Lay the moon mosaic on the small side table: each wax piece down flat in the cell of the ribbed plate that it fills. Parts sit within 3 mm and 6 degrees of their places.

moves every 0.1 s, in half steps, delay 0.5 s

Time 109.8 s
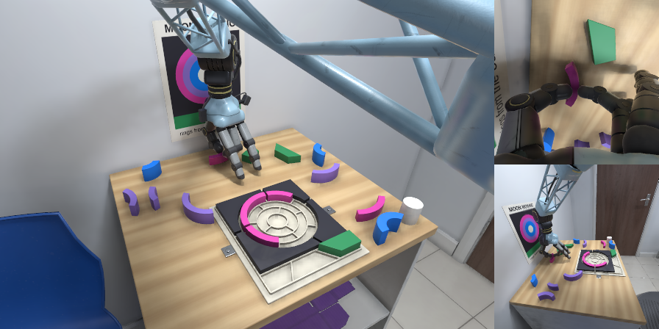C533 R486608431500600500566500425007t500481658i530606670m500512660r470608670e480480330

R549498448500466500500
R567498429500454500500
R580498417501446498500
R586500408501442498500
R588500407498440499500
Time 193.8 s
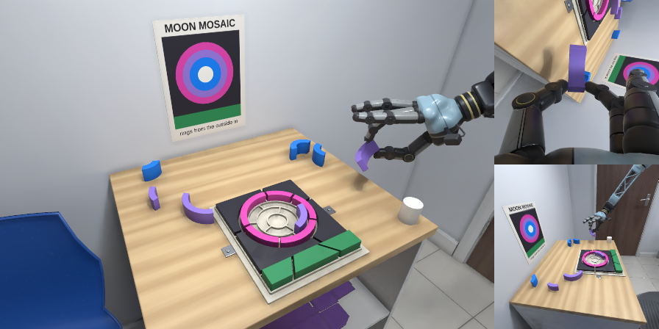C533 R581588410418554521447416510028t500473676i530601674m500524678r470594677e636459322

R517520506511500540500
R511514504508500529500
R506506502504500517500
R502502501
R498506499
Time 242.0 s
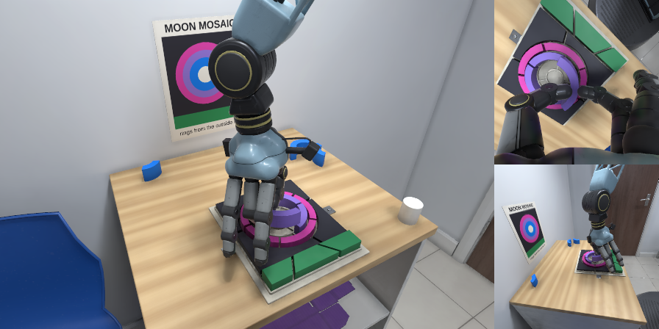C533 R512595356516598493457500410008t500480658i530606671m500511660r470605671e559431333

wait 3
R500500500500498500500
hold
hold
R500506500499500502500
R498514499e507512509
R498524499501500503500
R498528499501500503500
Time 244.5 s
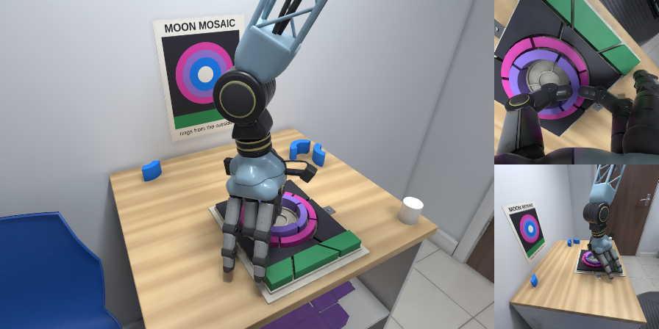C533 R511605355514599493458499409008t500481657i530606671m500512661r470605671e557438338

R500464500r500501499
R500466500t500501500i500502499r500502498
R500474500t500502499i500503498m500497498r500504498
R500486500i500503498r500504498
R500494500
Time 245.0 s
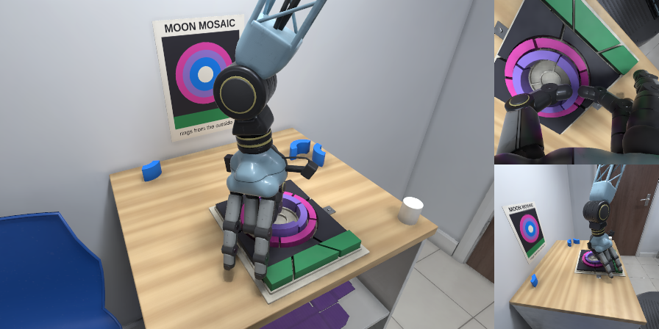C533 R511603356514599493458499409008t500481658i530606671m500512661r470605671e558437337

hold
hold
Rt500503498
Rt500504498i500499501m500496498r500498501
Ri500498501
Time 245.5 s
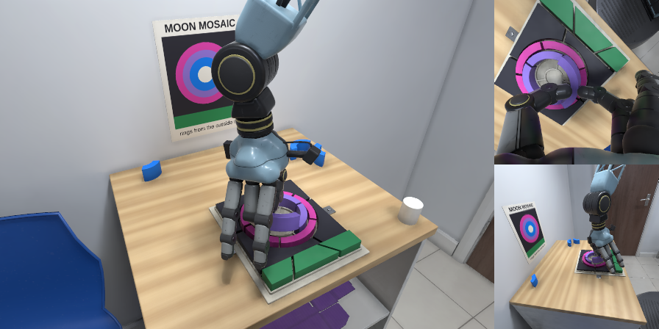C533 R511596356514599493458500409008t500480659i530609669m500511660r470609669e560432333

Ri500497502r500497501
Rr500498501
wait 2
R500500500504500500500
R499502497511500500500
R499506497522498499500
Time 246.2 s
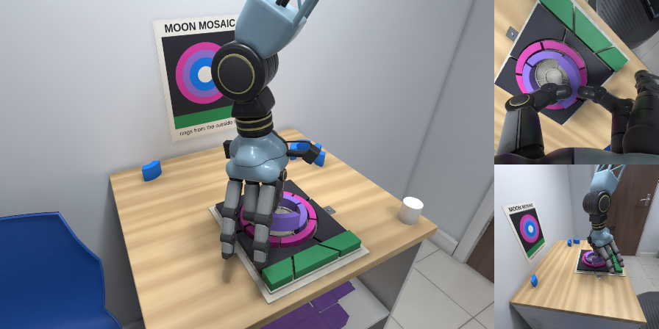C533 R511596356514599493458499409008t500480659i530607670m500511660r470606670e560432333

R499512497527498497500
R499518497520498497500
R499522497511500500500
R502520501
R502516501
Rt500503498m500497499
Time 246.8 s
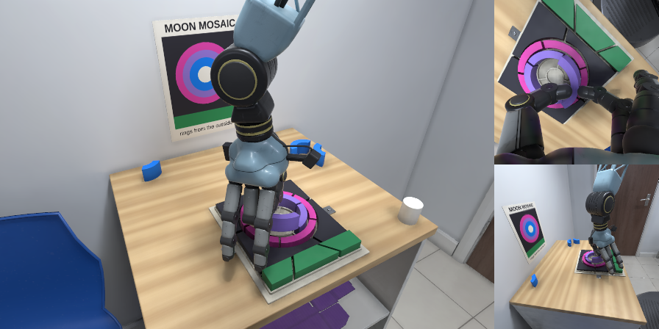C533 R511597356514599501458507409008t500480659i530606671m500511660r470606671e555429330

Ri500501499r500502499
R501500498i500502498r500503498
Ri500503498r500503498
R500500500i500503498
hold
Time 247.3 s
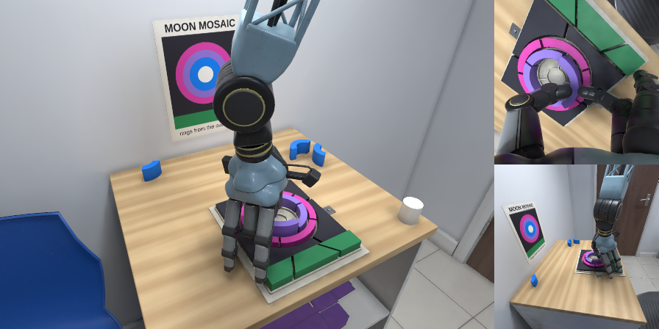C533 R511602355515598510458515410008t500480659i530606671m500511660r470606671e545429329

hold
hold
hold
R500500500497500501500
R500502500495500502500
R502504501493502502500
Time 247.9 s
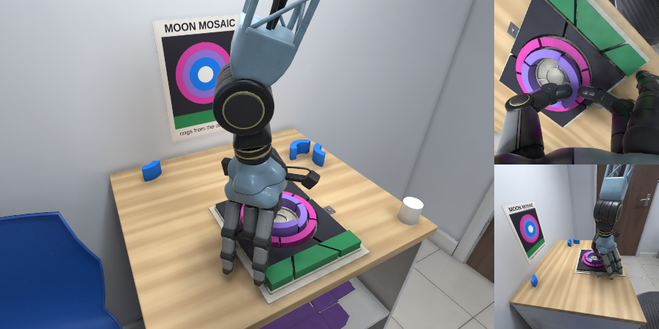C533 R511603355515598510458515410008t500481658i530610668m500512660r470609669e544429329

R500504500492502504500
R500506500
R502508501
R500508500
R498506499
R500504500
R500504500
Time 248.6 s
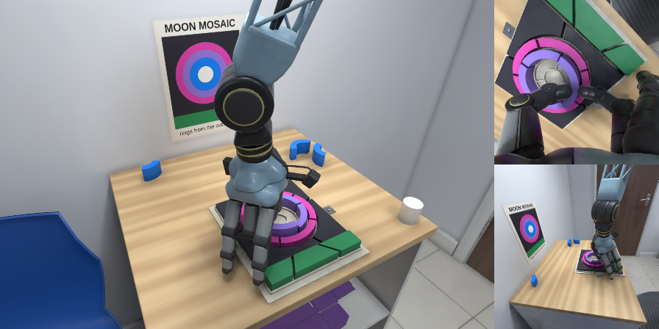C533 R511603355513599506457511410008t500481658i530610668m500512660r470609669e548431331

hold
hold
hold
Rt500501499m500498499
R500498500t500501500m500499500
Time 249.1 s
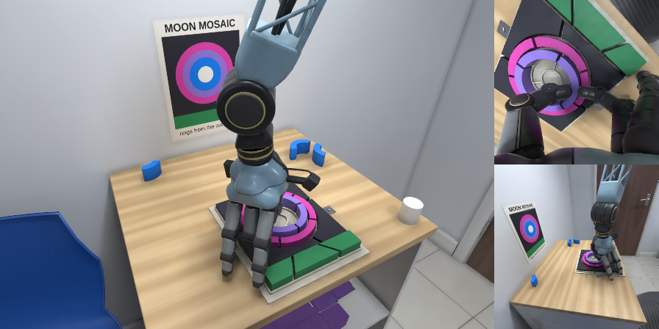C533 R511605355513599505457510410008t500481658i530610668m500512660r470609669e548432332

Rt500499500m500501500
R500496500
R500494500t500498500m500502500
R500488500t500496500i500506496m500506500r500506496
R500472500t500494500i500510493m500509500r500511492
R497458501t500491500i500511492m500511499r500511492
R488454508t500490500i500509493m500512500r500509493
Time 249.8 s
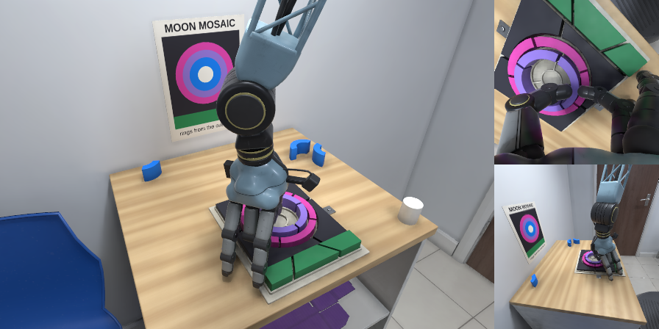C533 R511605355513599505457510410008t500481658i530610668m500512660r470609669e548432332

R477460517497498501500t500489501m500512500r500506495
R459476530497496503500t500488505i500503497m500512502e517508511
R446490537497494503500t500488510m500511507e507524526
R436500546497494503500t500489513i500501499m500511512r500501499
R431502549497494503500t500490512i500501499m500507512
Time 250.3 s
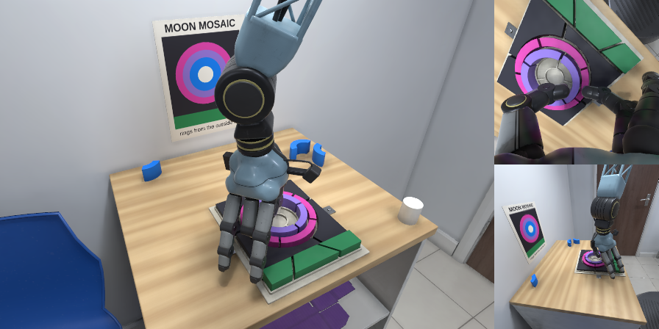C533 R511600356513599505457510410023t500475658i530618662m500520660r470618662e551428329

R428500550496494505500t500490508m500510510
R428500550498494506500t500490504m500511506
R428500550498494506500t500489501m500512503
R428500550498492506500t500489500m500511501
R428500550496492505500m500508500
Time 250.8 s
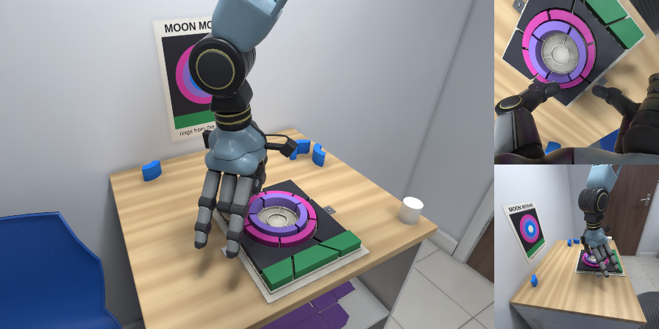C533 R499594364511599503461507408058t500458667i530624657m500539667r470624657e553431332

R429500553496494505500m500505500
R427500552498494506500
R426500549499494504500
R428500550499494504500
R428500550498492506500e469556527
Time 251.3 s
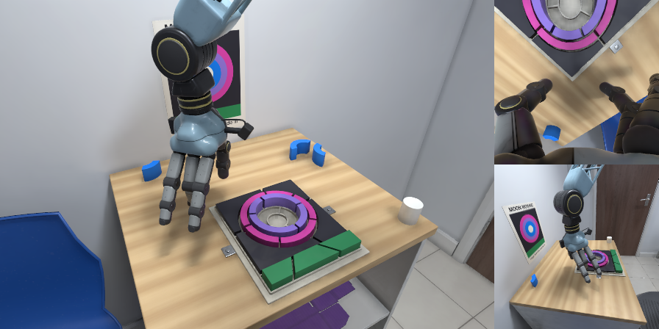C533 R480594377507600500466503406092t500441676i530624657m500556678r470624657e549442341

R430500551498492506500e469558525
R428500550498494506500e462560522
R429500548499494504500
R434500546499494504500
R447500538499496504500
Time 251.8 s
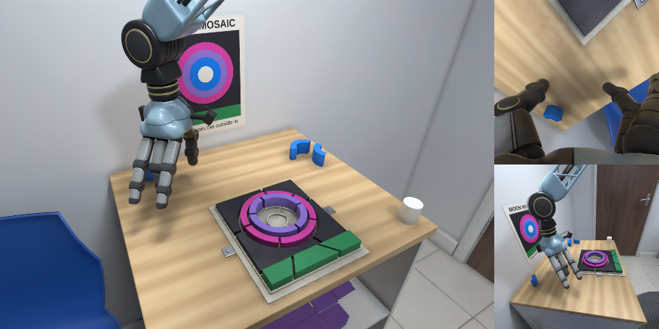C533 R461594391503600497471498404100t500437676i530624657m500560678r470624657e541456349

R460500528499496504500
R477500517
R488500508
R497500503
hold
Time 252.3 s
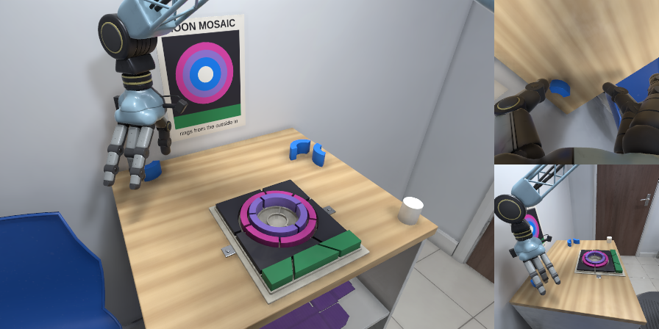C533 R443594404500600494478494403100t500437676i530624657m500560678r470624657e530472354

hold
hold
hold
hold
hold
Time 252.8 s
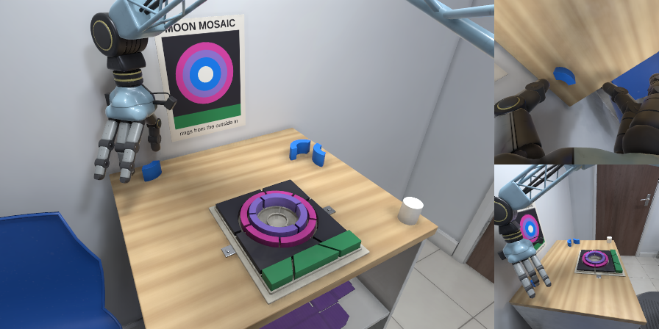C533 R437594408499600493480493402100t500437676i530624657m500560678r470624657e526478355

R500506500
R500512500
R500520500
R500526500
R500530500502500501500
R500532500
R501530498
R498528499
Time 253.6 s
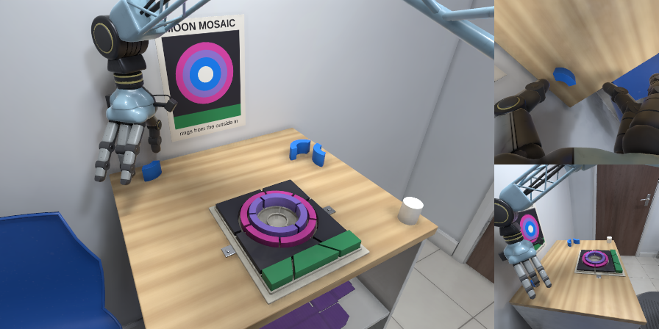C533 R437596408499600493479493402100t500437676i530624657m500560678r470624657e525478355

R498522499
R500518500
R500514500
R500510500
R501504498
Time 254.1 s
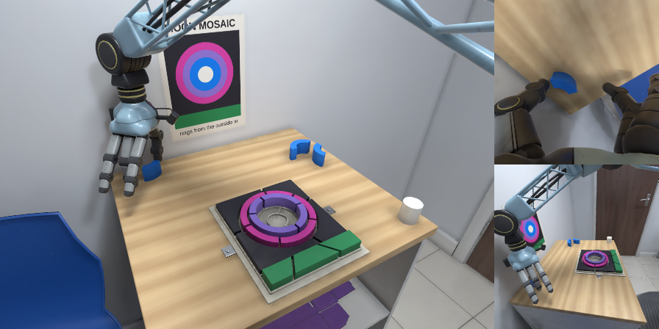C533 R437604408498600494479493402100t500437676i530624657m500560678r470624657e524482356

R500500494
R500498489
R497500484
R497500480
R496500477
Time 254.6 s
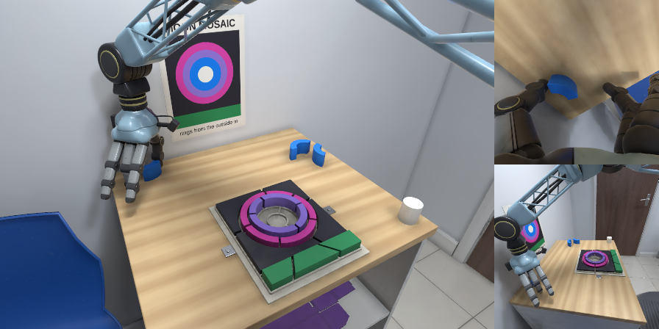C533 R436608408498600494479493402100t500437676i530624657m500560678r470624657e523485357

R496498477
R496498477
R495500479
R496500482e502498501
R499500487
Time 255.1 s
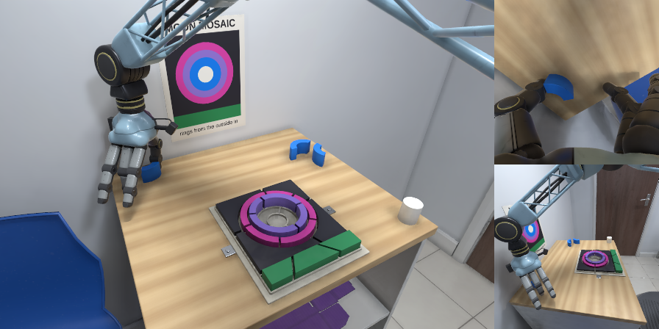C533 R436608404498600494479494402100t500437676i530624657m500560678r470624657e523483356

R500500494
R498498499
R499496502
R502490505
R502482505
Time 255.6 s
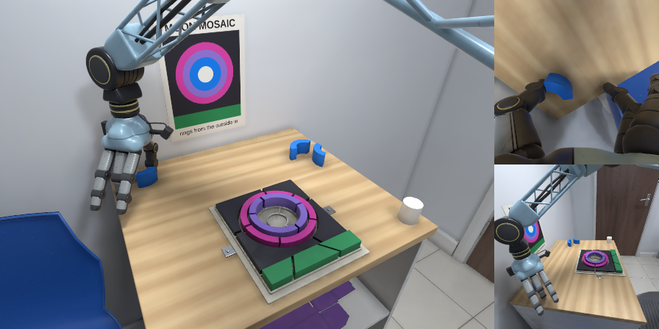C533 R435608399498600494479494402100t500437676i530624657m500560678r470624657e523480355

R501476503
R499472502
R499466502
R500464500
R501476498
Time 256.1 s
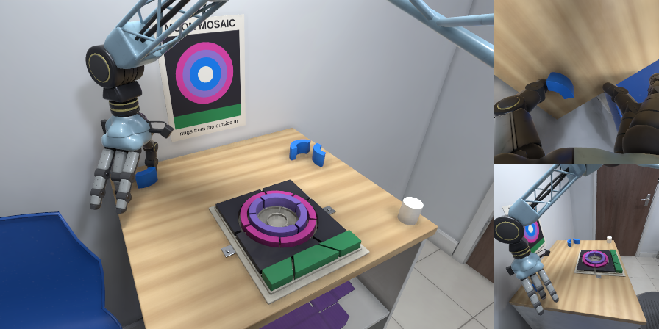C533 R435606399498600494479493402100t500437676i530624657m500560678r470624657e524480355

hold
hold
hold
R500498500
hold
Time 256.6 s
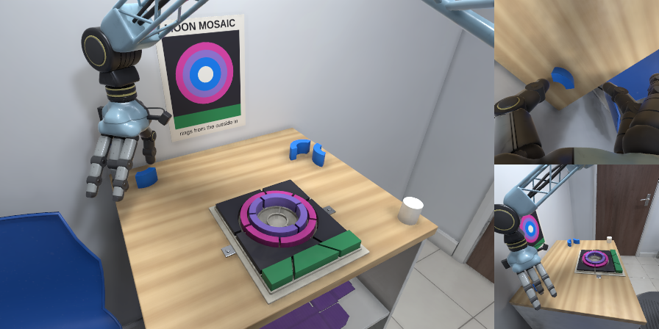C533 R435598399498600494480494402100t500437676i530624657m500560678r470624657e525475354

hold
R500496500t500506500m500496500
R500492500t500509500m500493500
R502484501500498500500t500512500m500490500
R502480501500496500500t500509500m500489499
R501484503500488500500t500506500m500488494
R502492505500476500500t500505498m500488489
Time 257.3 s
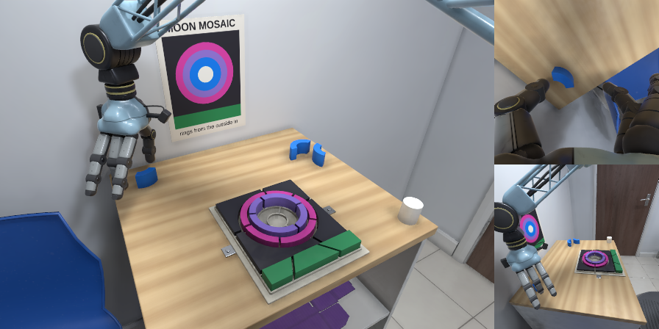C533 R435598399498600494480493402100t500437676i530624657m500560678r470624657e525475354

R505498508503462499500t500507493m500489485
R507498511504450500500t500510488m500491488
R507498511504440500500t500511484m500497493e514514509
R508500514504436500500t500511488m500497498
R508502514504436501500t500505498i500499501m500498499r500499501
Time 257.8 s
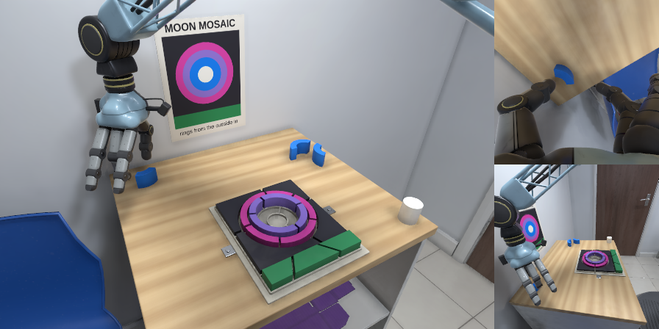C533 R435594400499600494486494401071t500449676i530624657m500544674r470624657e526473353

R507504511504438501500t500497506i500496504m500496499r500495504
R507512509504450501500t500495503i500501500m500498500r500501500
R504520508502462501500t500499496
R501526503502478501500t500503495
R502526501502490501500t500504497
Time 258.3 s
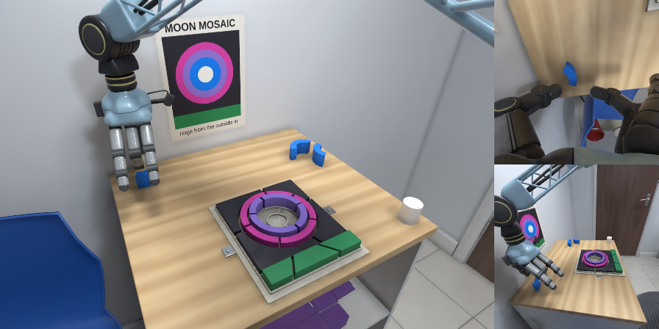C533 R437594403501600497536497407045t500465659i530624657m500533660r470624657e528476355

R502518501t500500501i500499501m500498500r500499501
R500510500t500500501i500496504m500496499r500495504
R498504499500500500500t500500499i500499500m500501500r500499500
R500500500t500500499m500500499r500501499
Rt500501498i500497502m500498499r500497502
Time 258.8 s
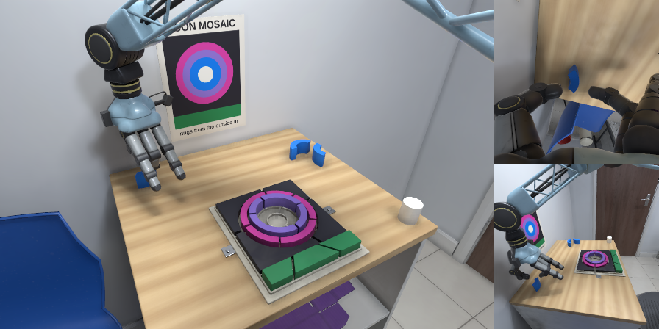C533 R438598405500600500567500426043t500464658i530625657m500531660r470625657e531480357

Rt500501500i500502498m500501501r500502499
Rt500502500m500502501
Ri500503498
hold
hold
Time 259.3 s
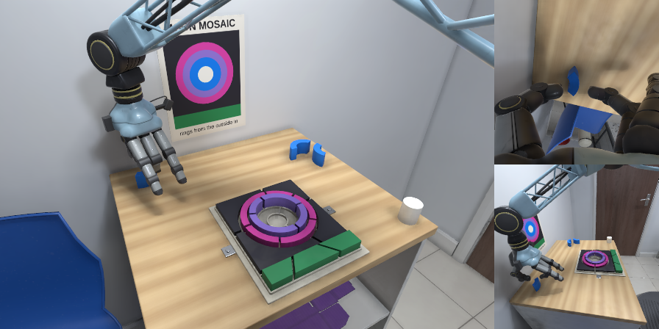C533 R438600405500600500567500426041t500465658i530623658m500529660r470623658e530481358

R498502499t500504500m500496500
R498506499t500506500m500495500
R496510499m500495500
R494512498499498502500t500504500m500495500
R496514499m500495500
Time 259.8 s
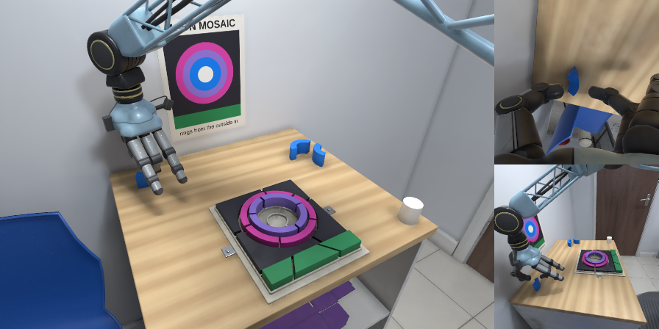C533 R438600405500600500567500426040t500467658i530625656m500530660r470624657e530481358

R500516500t500503500m500495500
R500514500t500503500m500495500e501512503
R500510500t500504500m500495500e501510503
R500506500t500504500m500495500e499506502
R500502500t500504500m500495500e502502501
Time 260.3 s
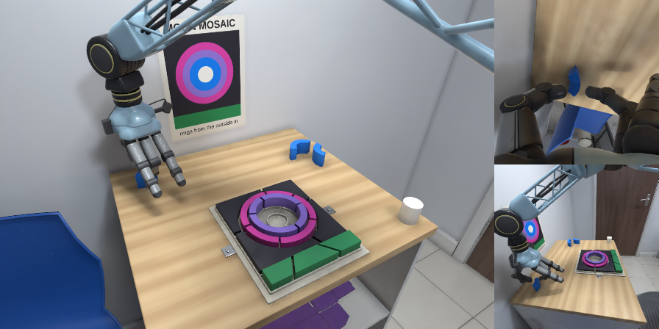C533 R437603405500600500568500427028t500472658i530625657m500524660r470624657e530482358

Rt500504500m500495500
Rt500504499m500499500
R500500500t500500499m500499499
Rt500501498i500496503m500497498r500497502
Ri500494505m500496498r500495504
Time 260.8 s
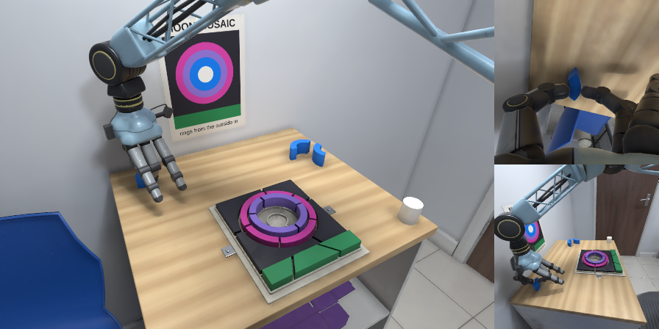C533 R437605405499600500568500427017t500477658i530625657m500517660r470624657e530485359

Rt500502499i500493506m500496499r500494505
Ri500492506
R500494500i500492506r500500499
R500486500r500501499
R500468500t500503499i500494504
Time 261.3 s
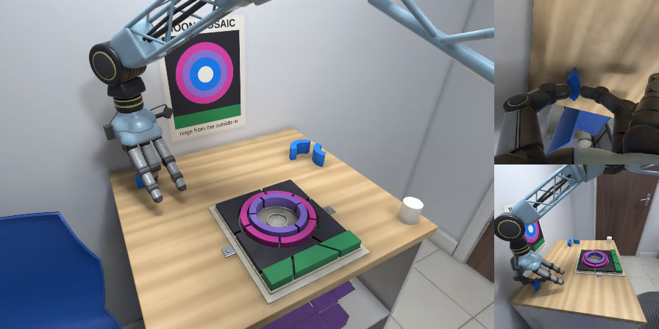C533 R437606405499600500568500427013t500478658i530622659m500515660r470621660e530485359

R500452500
R500442500
R503446499
R508462495500502500500m500496498
R519482488500506500500
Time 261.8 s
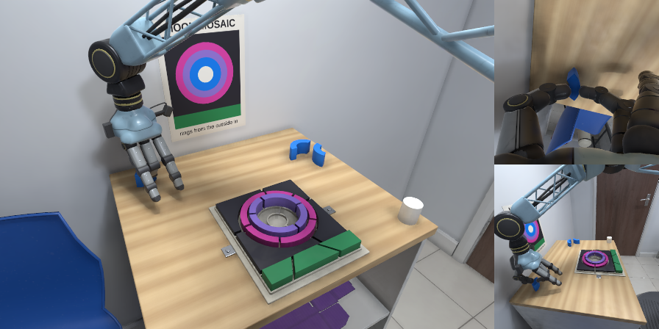C533 R437604405499600500568500427012t500478658i530612667m500514660r470612667e530484358

R543492477500510500500
R568498466500516500500e557458496
R592498453500522500500e574446491
R607500442498526499500e581436483
R616498436498528499500e582430475
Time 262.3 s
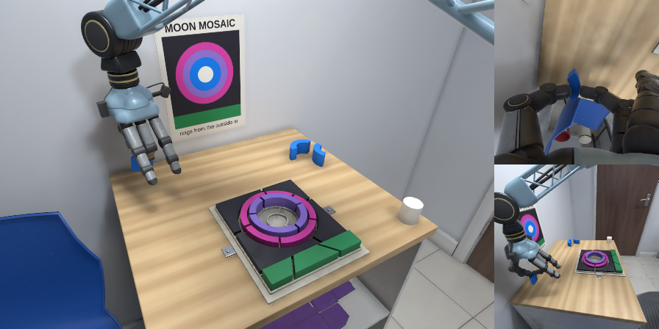C533 R438592404499600500567501426012t500479658i530609669m500514660r470612668e532476356

R621498434498528499500
R621498434498528499500
R621500434498530499500
R620500436498530499500
R620498436496528499500
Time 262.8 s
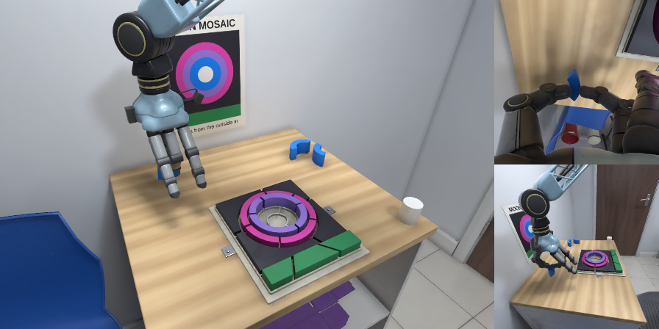C533 R459591392499600501553501415012t500479658i530608669m500514660r470612668e548463354

R620498436496528499500
R613500438498528499500e557450451
R599500447498524499500
R580500457498518499500
R551500472498512499500
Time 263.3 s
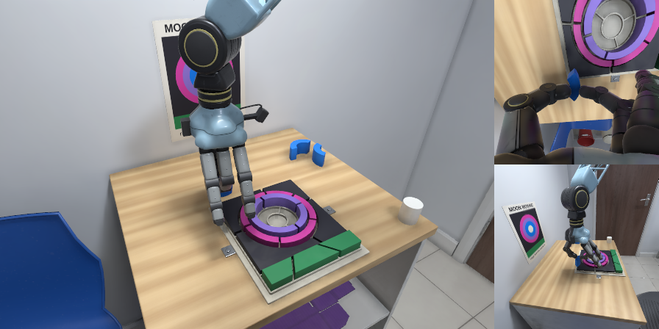C533 R490591375499600501528501404012t500479658i530608669m500514660r470612668e566444343

R528500483498506499500
R513504494
R504508500
R500512500
R500514500
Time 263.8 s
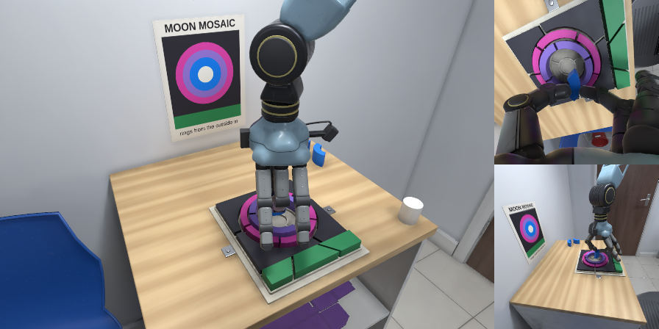C533 R516591361499600501507501400012t500479658i530608669m500514660r470612668e579431330

R500512500
R500506500
R500502500
hold
hold
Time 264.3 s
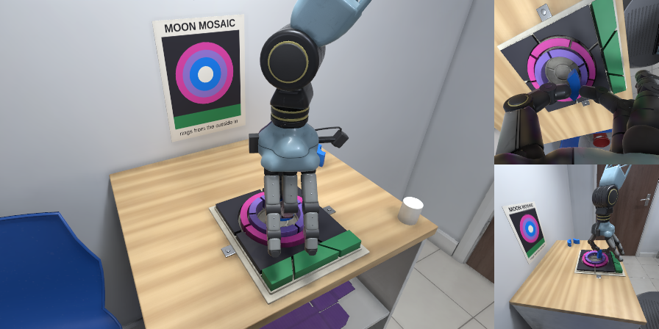C533 R518593359500600500506500400012t500479658i530608669m500514660r470612668e580430329

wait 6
R497506501500502494500
R494514500499504487500
R491522501497506484500
R494526500497504486500
R498524499499502491500
R498520499
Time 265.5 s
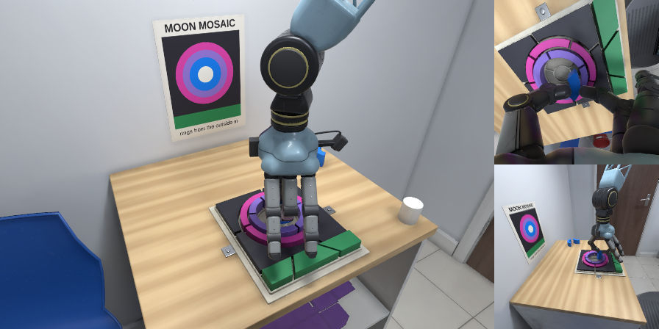C533 R519594359500600500506500400012t500479658i530608669m500514660r470612668e579431330

R501514498501500498500
R500510500
R500508500
R500506500
R500504500m500495497
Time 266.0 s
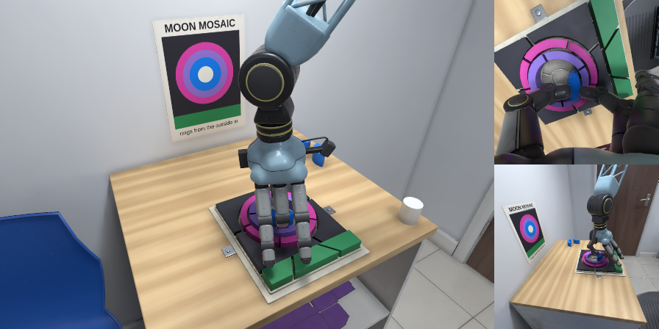C533 R517600360510599498502498400012t500479658i530608669m500514660r470612668e570435336

R500504500
hold
hold
R500500500
hold
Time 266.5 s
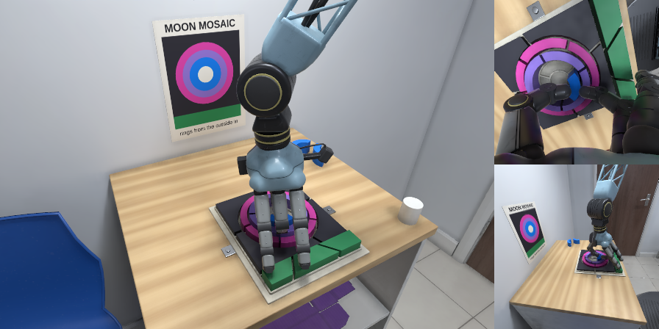C533 R517603359511599498502498400012t500479658i530608669m500514660r470612668e568437337

hold
Rt500501500m500498499r500502499
R500498500t500500499m500499500r500501500
Rt500499500m500501500
R500498500
R500496500t500498500m500502500
R500492500t500498500i500502499m500503500r500502499
